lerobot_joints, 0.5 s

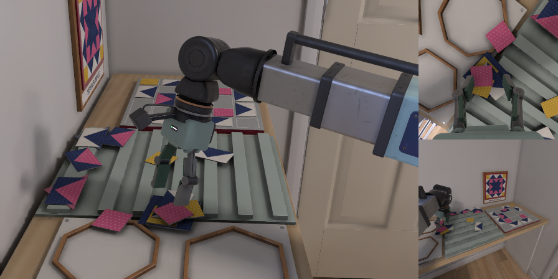R joints -14 96 74 71 16 -88 117, 647 209 60, 6 29 -95, 98 -22 -1, 58. Torso joints 546. Base. Camera 141 730 510, 57 -70 -44, -76 -65 4
{"j1.pos": -13.7, "j2.pos": 95.8, "j3.pos": 73.5, "j4.pos": 70.9, "j5.pos": 15.7, "j6.pos": -88.4, "j7.pos": 117.1, "grip.pos": 61, "t1.pos": 546.2, "forward.pos": 0.0, "left.pos": 0.0, "turn_left.pos": 0.0}

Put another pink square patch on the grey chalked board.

{"j1.pos": -15.2, "j2.pos": 95.3, "j3.pos": 70.1, "j4.pos": 67.5, "j5.pos": 15.6, "j6.pos": -87.7, "j7.pos": 117.3, "grip.pos": 61, "t1.pos": 546.2, "forward.pos": 0.0, "left.pos": 0.0, "turn_left.pos": 0.0}
